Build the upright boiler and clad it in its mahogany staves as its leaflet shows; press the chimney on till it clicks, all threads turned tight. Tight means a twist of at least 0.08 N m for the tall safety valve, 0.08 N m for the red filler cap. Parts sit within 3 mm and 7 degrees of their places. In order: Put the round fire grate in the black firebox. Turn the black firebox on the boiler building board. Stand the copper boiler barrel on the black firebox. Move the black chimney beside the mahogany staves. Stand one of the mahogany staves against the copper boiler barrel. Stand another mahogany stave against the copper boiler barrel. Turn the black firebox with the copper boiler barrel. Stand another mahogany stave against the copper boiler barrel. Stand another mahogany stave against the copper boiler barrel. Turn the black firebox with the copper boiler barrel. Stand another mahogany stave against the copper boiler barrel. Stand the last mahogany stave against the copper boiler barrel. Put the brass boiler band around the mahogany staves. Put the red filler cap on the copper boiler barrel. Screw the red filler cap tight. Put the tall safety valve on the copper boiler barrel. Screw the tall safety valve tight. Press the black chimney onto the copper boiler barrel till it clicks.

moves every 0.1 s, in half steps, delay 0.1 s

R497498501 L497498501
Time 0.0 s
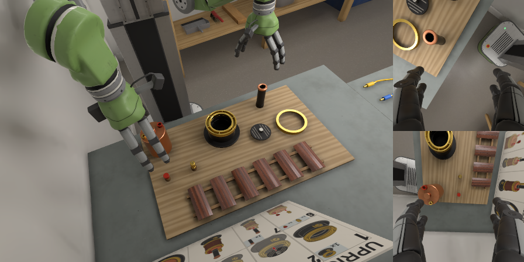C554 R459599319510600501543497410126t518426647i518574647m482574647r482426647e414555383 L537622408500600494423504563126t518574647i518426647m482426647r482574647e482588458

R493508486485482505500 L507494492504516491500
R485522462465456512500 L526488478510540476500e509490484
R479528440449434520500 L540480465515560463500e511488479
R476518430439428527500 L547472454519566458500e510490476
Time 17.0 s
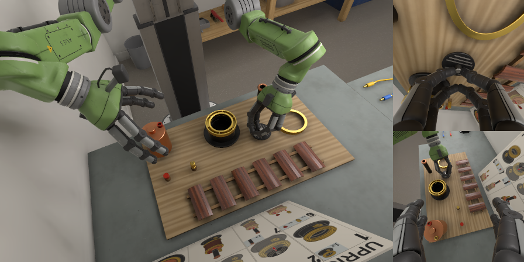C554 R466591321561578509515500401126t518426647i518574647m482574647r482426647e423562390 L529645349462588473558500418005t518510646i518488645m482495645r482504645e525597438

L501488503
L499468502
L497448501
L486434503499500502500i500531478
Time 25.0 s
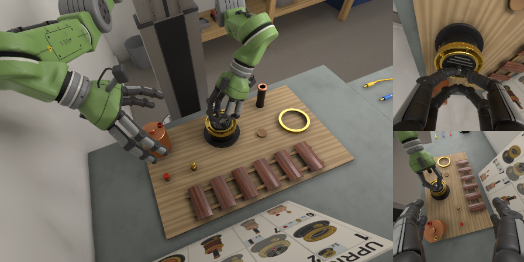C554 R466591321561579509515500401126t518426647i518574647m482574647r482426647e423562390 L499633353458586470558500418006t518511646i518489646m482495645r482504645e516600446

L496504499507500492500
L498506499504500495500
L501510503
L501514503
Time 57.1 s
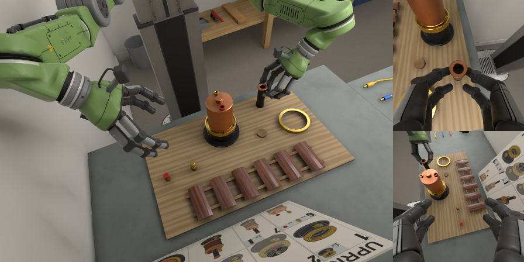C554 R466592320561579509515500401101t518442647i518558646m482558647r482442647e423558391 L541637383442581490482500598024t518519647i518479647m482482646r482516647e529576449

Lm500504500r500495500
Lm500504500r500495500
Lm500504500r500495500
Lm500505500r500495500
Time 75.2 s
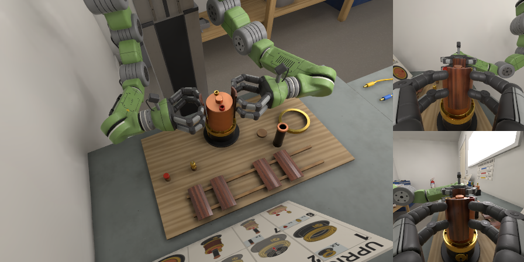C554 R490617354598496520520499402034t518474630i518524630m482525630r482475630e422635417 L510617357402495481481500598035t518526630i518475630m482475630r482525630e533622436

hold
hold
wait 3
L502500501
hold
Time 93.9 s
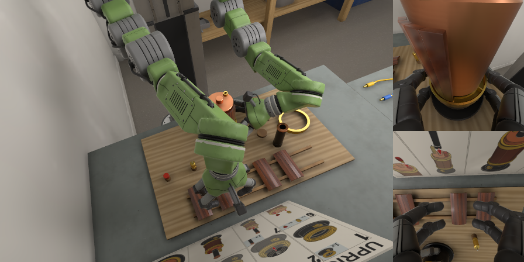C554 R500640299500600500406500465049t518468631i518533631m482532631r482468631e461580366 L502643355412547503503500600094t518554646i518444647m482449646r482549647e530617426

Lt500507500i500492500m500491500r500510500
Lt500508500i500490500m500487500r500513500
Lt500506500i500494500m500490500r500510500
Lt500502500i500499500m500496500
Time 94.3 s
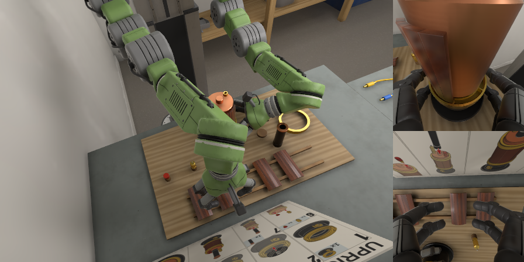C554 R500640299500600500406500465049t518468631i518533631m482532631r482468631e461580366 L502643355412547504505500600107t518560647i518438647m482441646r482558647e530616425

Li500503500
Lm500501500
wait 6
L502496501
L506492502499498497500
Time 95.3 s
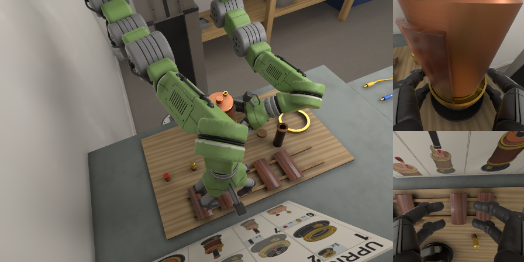C554 R500640299500600500406500465049t518468631i518533631m482532631r482468631e461580366 L502643355412547504505500600108t518562647i518438647m482438646r482562647e530616425

L514484503500496494500
L524476505499494491500
L531470504500494489500
L531468504500492489500
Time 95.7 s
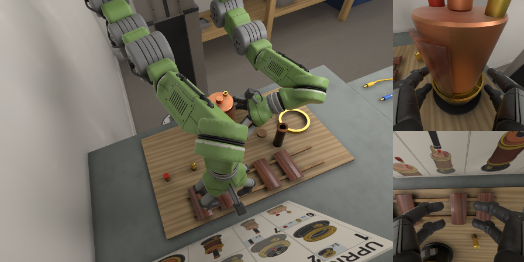C554 R500640299500600500406500465049t518468631i518533631m482532631r482468631e461580366 L506640355414551501501500600108t518562647i518438647m482438646r482562647e531613426

Re501500498 L525470502499494491500e508468501
L518478503500496494500
L510488502
L503498503
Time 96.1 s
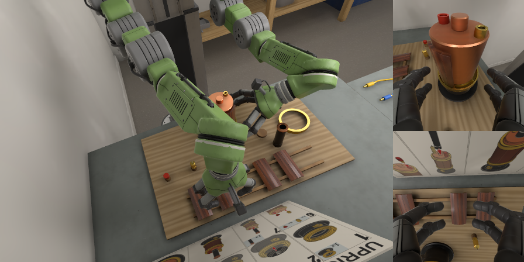C554 R500640299500600500406500465049t518468631i518533631m482532631r482468631e461580366 L511635355417555498498500600108t518562647i518438647m482438646r482562647e532609427

hold
hold
L507488505500496496500t500497500i500502500m500504500r500498500
L516474509501492492500t500492500i500508500m500509500r500492500
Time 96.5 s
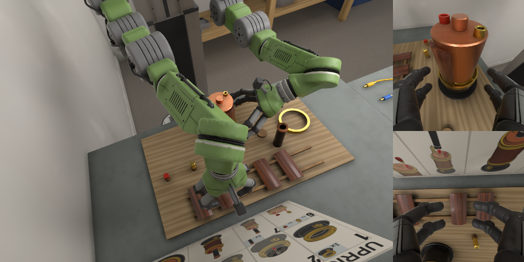C554 R500640299500600500406500465049t518468631i518533631m482532631r482468631e461581366 L512634356417556497497500600107t518562647i518439647m482439646r482562647e532608427

L530456512503484486500t500489500i500512500m500513500r500489500
L541444510506474481500t500490500i500512500m500513500r500489500
L548438498513462477500t500493500i500512499m500513497r500488500
L546440482521450476500t500496500i500512493m500513491r500488495
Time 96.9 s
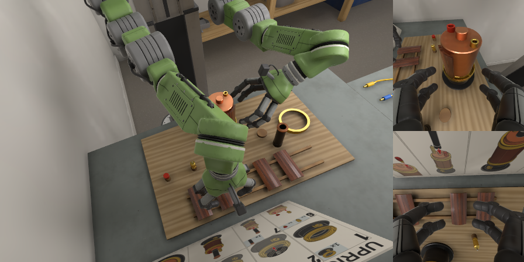C554 R500640299500600500406500465049t518468631i518533631m482532631r482468631e461581366 L519626357425565488482498598084t518551647i518450647m482452646r482551647e532604431

L543454463529442477500t500496500i500512489m500513486r500488491
L537472450532436479500t500494497i500511486m500505493r500488485
L534492443533434481500t500491493i500504493m500504493r500496493
L532504442532432479500t500491491i500503495r500497494
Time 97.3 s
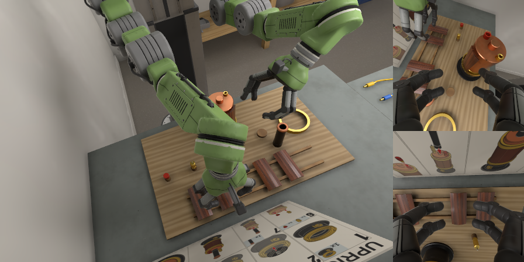C554 R500640299500600500406500465049t518468631i518533631m482532631r482468631e461581366 L529619346446581475438483577059t518542644i518467633m482466634r482534634e532597427

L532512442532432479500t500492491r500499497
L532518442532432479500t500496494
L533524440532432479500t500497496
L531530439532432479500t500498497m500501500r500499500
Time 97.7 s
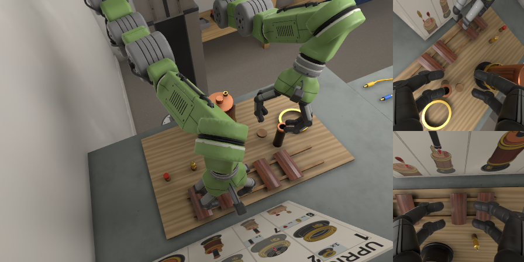C554 R500640299500600500406500465049t518468631i518533631m482532631r482468631e461581366 L537623334471593477408480534051t518534634i518468631m482468631r482532631e531592417

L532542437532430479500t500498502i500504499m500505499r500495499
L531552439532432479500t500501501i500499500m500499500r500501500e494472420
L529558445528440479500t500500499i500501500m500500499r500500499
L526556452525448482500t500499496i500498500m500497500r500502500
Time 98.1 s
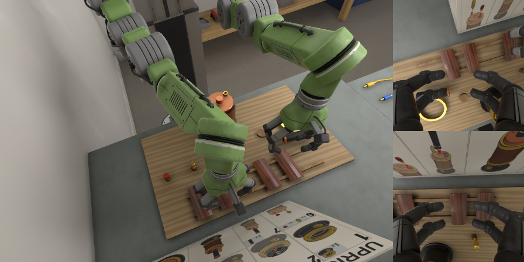C554 R500640299500600500406500465049t518468631i518533631m482532631r482468631e461581366 L544632323490599490401489490049t518534635i518469631m482469631r482531631e531586405

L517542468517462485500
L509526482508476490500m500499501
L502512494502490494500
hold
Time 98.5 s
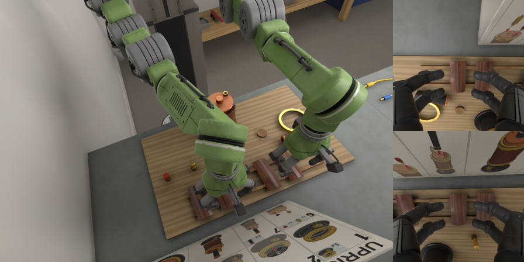C554 R500640298500600500406500465049t518468631i518533631m482532631r482468631e461581366 L548640316499600500406499465049t518532631i518468631m482467631r482532631e531578392

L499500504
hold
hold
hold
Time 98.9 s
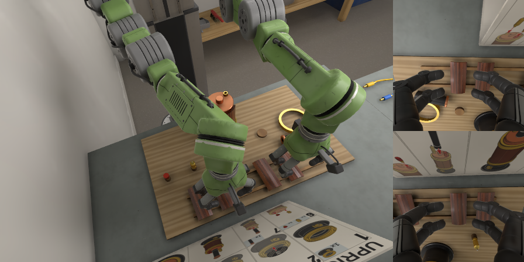C554 R500640299500600500406500465049t518468631i518533631m482532631r482468631e461581366 L548640316500600500406500466049t518532631i518468631m482467632r482532631e530579392

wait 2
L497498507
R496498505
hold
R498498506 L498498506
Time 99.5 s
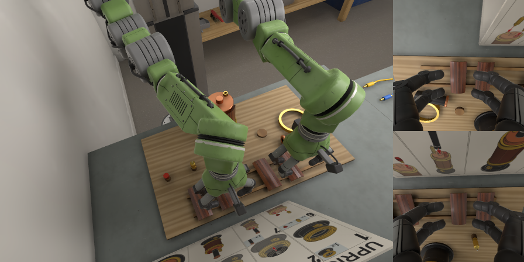C554 R500640299500600500406500465049t518468631i518533631m482532631r482468631e461581366 L548640317500600500406500466049t518532631i518468631m482467632r482532631e530579393

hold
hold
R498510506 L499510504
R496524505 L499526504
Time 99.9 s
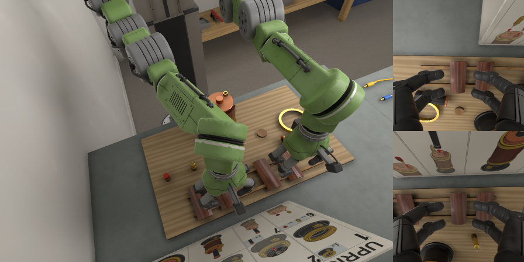C554 R500640299500600500406500465049t518468631i518533631m482532631r482468631e461581366 L548640317500600500406500466049t518532631i518468631m482467632r482532631e530579393

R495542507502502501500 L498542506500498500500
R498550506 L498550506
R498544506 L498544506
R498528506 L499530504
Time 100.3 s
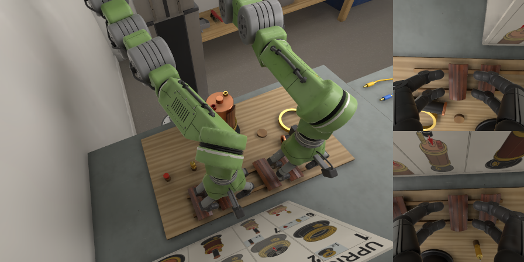C554 R500648299500600501406500466049t518468631i518533631m482532631r482468631e461585366 L548647317500600500406500465049t518532631i518468631m482467632r482532631e530583393

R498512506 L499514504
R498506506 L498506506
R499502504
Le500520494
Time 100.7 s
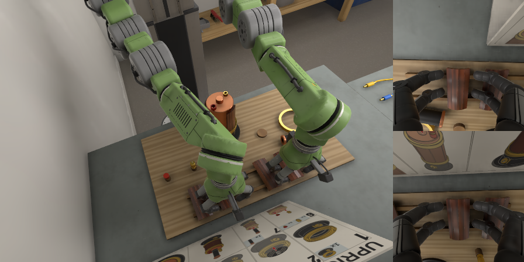C554 R500652299500600501406500466049t518468631i518533631m482532631r482468631e461587366 L548652317500600500406500465049t518532631i518468631m482467632r482532631e530586393

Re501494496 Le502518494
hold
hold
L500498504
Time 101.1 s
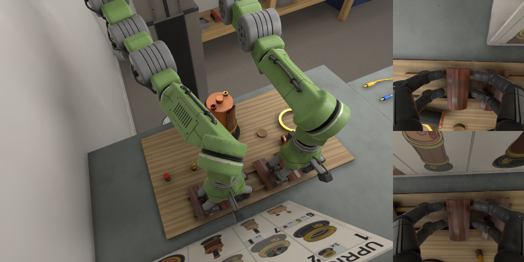C554 R500652299500600501406500466049t518468631i518533631m482532631r482468631e461587366 L548652317500600500406500465049t518532631i518468631m482467632r482532631e530589393

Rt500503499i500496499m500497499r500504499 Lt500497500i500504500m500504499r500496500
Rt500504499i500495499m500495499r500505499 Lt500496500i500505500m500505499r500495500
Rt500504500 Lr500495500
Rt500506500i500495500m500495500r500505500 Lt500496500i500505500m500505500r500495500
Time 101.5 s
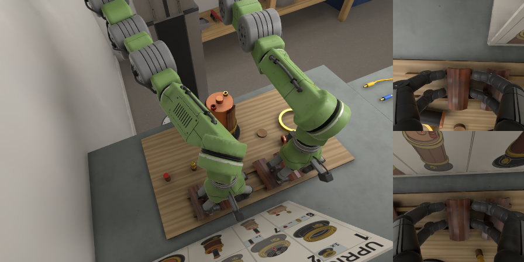C554 R500652299500600501406500466042t518471630i518529630m482529631r482471630e461587366 L548652317500600500406500465042t518529631i518471631m482471631r482528631e530589393

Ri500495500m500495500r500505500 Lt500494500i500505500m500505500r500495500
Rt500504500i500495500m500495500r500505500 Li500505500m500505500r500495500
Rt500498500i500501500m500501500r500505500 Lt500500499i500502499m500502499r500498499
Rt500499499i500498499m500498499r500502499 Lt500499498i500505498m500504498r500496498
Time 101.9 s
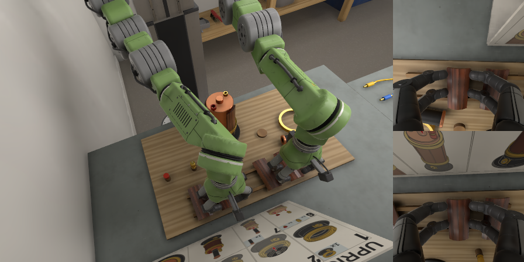C554 R500652299500600500406500466035t518475631i518525631m482525631r482475631e461586366 L548652317500600500406500465035t518525632i518475631m482474631r482524631e530589393

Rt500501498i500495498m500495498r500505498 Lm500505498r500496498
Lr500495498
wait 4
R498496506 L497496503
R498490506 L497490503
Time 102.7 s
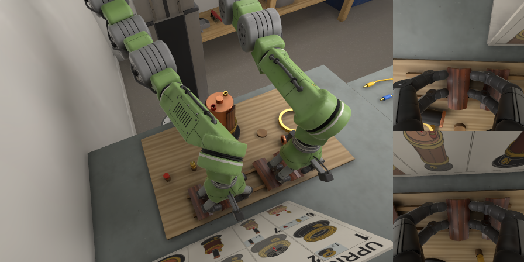C554 R500652299500600501406500466035t518474630i518525630m482525630r482475630e461586366 L548652317500600500406500465035t518526630i518475630m482475630r482525630e530588393

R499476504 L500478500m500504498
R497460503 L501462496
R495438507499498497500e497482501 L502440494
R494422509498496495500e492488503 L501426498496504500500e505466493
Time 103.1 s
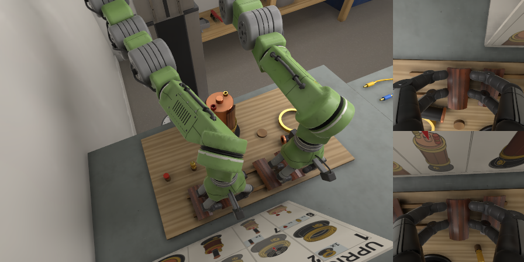C554 R500647299500600500406500465035t518474630i518525630m482525630r482475631e460584367 L548647316500600500406500465035t518526630i518475630m482475630r482525630e531583392

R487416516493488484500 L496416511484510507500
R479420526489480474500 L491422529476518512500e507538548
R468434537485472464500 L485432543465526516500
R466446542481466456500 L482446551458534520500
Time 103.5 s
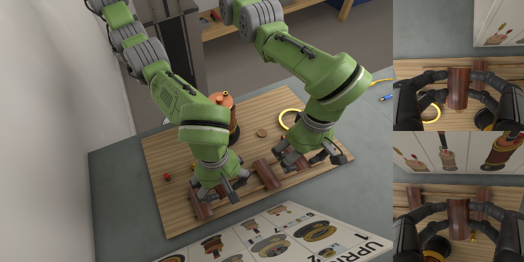C554 R498632301511599496410508458035t518474630i518525630m482525630r482475631e455587371 L548633317496599490404493471035t518526630i518475630m482475630r482525630e531585397

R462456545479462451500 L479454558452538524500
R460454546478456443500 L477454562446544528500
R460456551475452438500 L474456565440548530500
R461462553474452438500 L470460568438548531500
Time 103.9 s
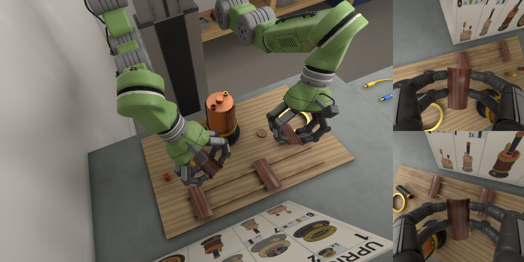C554 R492621310546588488430527434035t518474630i518525630m482525630r482475631e439600383 L543622327475589461403474503035t518526630i518476630m482475630r482525630e533600416

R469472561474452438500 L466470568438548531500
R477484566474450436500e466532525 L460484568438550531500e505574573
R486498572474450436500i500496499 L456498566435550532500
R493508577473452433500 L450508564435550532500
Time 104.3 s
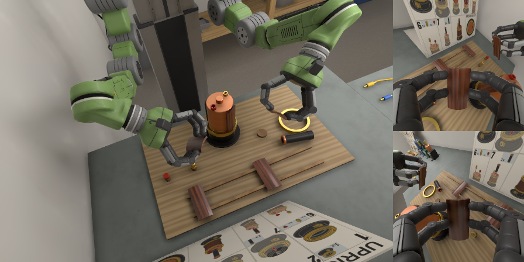C554 R487614322581558496471533410035t518474630i518525630m482525630r482475631e426612394 L535614340443558442418467547035t518526630i518476630m482475630r482525630e535615434

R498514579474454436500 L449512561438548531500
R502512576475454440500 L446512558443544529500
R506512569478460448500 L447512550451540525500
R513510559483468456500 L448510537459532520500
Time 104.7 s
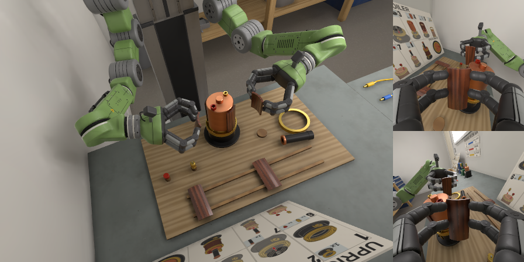C554 R487615340597516520518515403035t518474630i518525630m482525630r482475631e422623403 L523615354415516450448484584034t518526630i518476630m482475630r482525630e531628445

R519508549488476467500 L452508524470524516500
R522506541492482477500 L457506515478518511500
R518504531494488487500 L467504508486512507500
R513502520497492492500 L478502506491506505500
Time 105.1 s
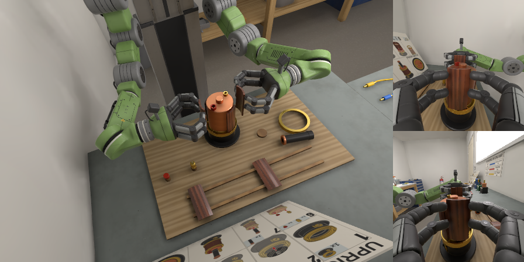C554 R491617350594499534534502406035t518474630i518525630m482525630r482475631e424626405 L513617359407499462462498593034t518526630i518476630m482475630r482525630e529630445

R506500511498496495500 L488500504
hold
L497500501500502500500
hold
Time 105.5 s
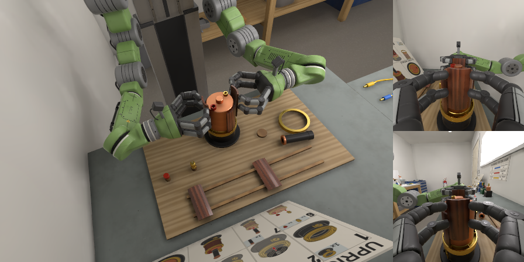C554 R492617352593496537537500407035t518474630i518525630m482525630r482475631e424627405 L511617359407496464464499593034t518526630i518476630m482475630r482525630e528631446

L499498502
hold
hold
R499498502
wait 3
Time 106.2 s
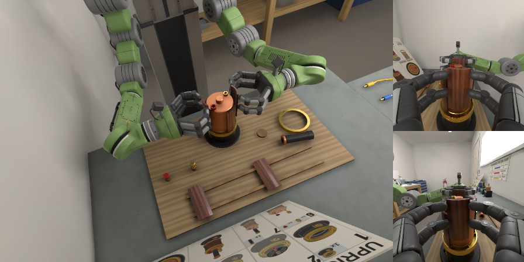C554 R492617352593496537537500407035t518474630i518525630m482525630r482475631e424627405 L511617359407496465465499594034t518526630i518476630m482475630r482525630e528631445

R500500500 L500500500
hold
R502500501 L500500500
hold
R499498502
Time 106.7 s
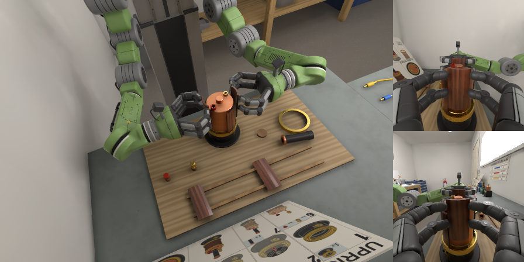C554 R493617351593496537537500407035t518474630i518525630m482525630r482475631e424627405 L511617359407496465465499594034t518526630i518476630m482475630r482525630e528631445

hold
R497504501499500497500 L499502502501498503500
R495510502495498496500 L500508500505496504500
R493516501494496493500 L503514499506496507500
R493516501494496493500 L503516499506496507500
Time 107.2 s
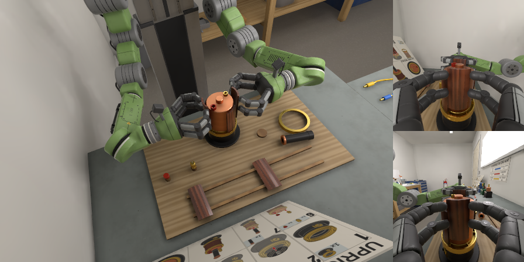C554 R492618351593495538538497407035t518474630i518525630m482525630r482475631e424627404 L511618358407495463463497593034t518526630i518476630m482475630r482525630e528631446

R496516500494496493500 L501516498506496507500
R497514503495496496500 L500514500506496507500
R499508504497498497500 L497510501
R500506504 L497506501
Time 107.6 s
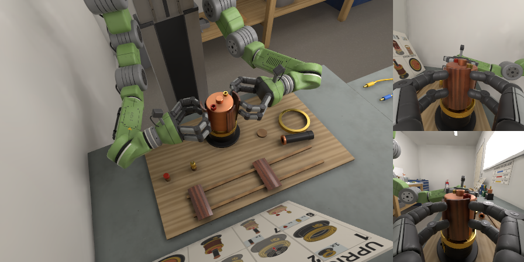C554 R491621351591492540540492409035t518474630i518525630m482525630r482475631e424628403 L512622358409492460461491592034t518526630i518476630m482475630r482525630e527632447

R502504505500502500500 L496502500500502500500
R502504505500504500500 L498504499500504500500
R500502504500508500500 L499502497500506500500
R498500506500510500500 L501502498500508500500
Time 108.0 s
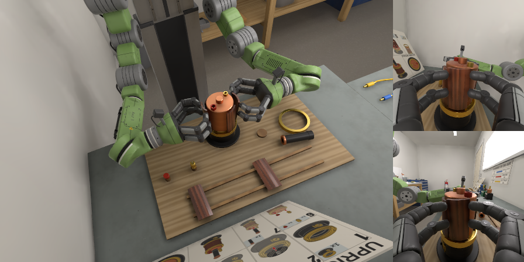C554 R492623352592492538537492407035t518474630i518525630m482525630r482475631e424629405 L511623357408492463463491593034t518526630i518476630m482475630r482525630e528632446

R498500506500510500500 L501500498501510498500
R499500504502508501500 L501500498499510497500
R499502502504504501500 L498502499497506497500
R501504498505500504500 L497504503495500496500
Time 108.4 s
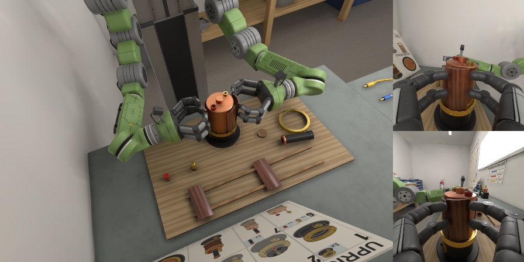C554 R491623352594492532532494405035t518474630i518525630m482525630r482475630e423630409 L512623357405492468469491595034t518526630i518476630m482475630r482525630e530631442

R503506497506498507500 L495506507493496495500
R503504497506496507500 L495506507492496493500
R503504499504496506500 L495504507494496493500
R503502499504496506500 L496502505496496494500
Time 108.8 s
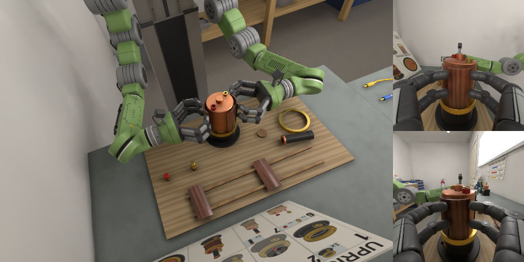C554 R492624352594495534534498406035t518474630i518525630m482525631r482475630e424629407 L511624358406495466467496594034t518526630i518476630m482475630r482525630e529632444

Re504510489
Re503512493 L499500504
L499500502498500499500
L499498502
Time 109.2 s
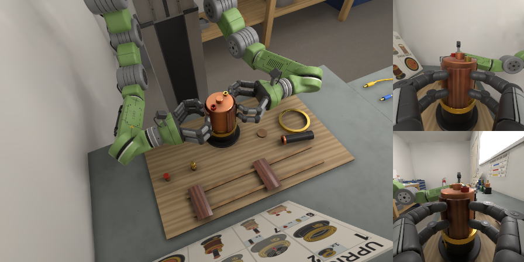C554 R492625351593496535535500406035t518474630i518525630m482525631r482475630e424630406 L510625358406496465465498594034t518526630i518476630m482475630r482525630e528632445

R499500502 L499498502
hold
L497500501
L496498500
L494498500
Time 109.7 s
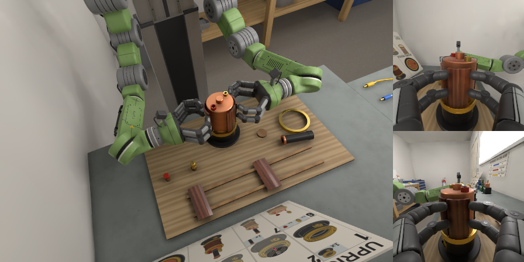C554 R492625351594496535535500406035t518474630i518525630m482525631r482475630e424630406 L510625358406496465465499594035t518526630i518476630m482475630r482525630e528632445

L494498500
Lm500503499r500494498
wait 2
Rt500501500i500498499m500497499r500503499 Lt500499499i500502499m500502499r500497499
Rt500501500i500499500m500499500r500501500 Lt500501500i500501500m500501500r500499500
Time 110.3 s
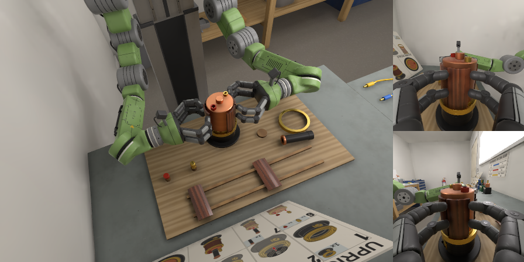C554 R492625351594496535535500406035t518474630i518525630m482525631r482475630e424630406 L510625358406497465465499594035t518526631i518476630m482475630r482525630e528632445

Rt500499500i500501500m500501500r500499500 Li500499500m500499500r500501500
Rt500498500i500502500m500502500r500498500 Lt500502500i500498500m500498500r500502500
Rt500497500i500503500m500503500r500497500 Lt500503500i500497500m500497500r500503500
Rt500495500i500506500m500506500r500494500 Lt500503500i500496500m500496500r500503500
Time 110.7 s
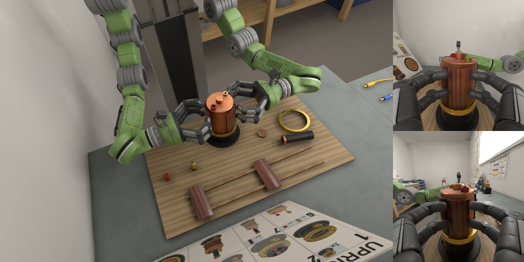C554 R492625351594496535535500406038t518472630i518526630m482526631r482474631e424630406 L509625357406496465465499594038t518528631i518474631m482474629r482527630e528632445

Lt500504500i500494500m500495500r500504500
Lm500496501
Lt500501500i500497500
hold
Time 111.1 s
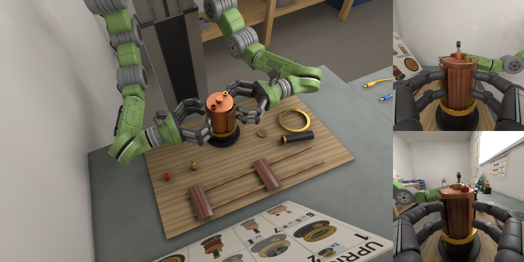C554 R492625351594496535535500406047t518468630i518531630m482531631r482469631e424630406 L509625357406496465465499594047t518532631i518469631m482470630r482530630e528632445

Rt500500501
hold
hold
hold
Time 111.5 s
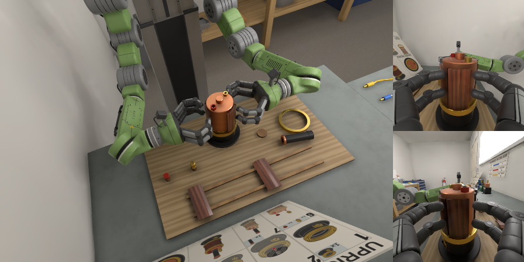C554 R492625351594496535535500406047t518468631i518531630m482531631r482469631e424630406 L509625358406496465465499594047t518531631i518469631m482469630r482531630e528632445

Ri500501501m500501501r500499501 Lt500501501i500499501m500498501r500502501
R494498500 L503498503t500504506i500493508m500493508r500507508
R487498495t500499500 L507498505t500509513i500488516m500487516r500513516
R476492486 L510500506501498498500t500515514i500489513m500489513r500511513
R469484475501502503500 L514500508504498495500t500517509i500484508m500484508r500515508
R468478461504508510500 L515500510505498493500t500518504i500483503m500483503r500517503
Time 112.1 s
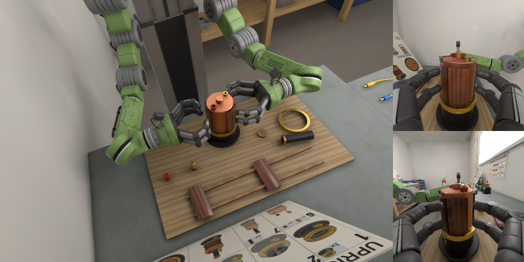C554 R489624349594496535535501406049t518467631i518532631m482532632r482468632e423629403 L511625358407497464464499593073t518544645i518456645m482456645r482544645e528632445

R471480449509514521500 L516500513504496489500t500518501i500480501m500480501r500520501
R481490441515526536500 L514504514509492482500t500516500i500482500m500482500r500518500
R491502438521536549500 L511506515513490473500
R496510440524542557500 L507506516515488467500t500508500r500506500
